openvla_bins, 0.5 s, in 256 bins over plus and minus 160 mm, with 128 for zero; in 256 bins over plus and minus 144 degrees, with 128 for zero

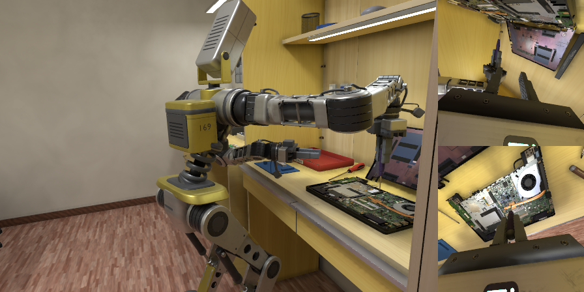R 486 36 844, 5 97 22, 9 22 -97, 13. L 336 28 982, 90 5 -43, 43 -22 87, 36. Base. Camera 399, -5 -97 -22

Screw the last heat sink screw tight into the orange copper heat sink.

134 146 118 127 111 124 1 128 128 128 128 128 128 83 128 128 128
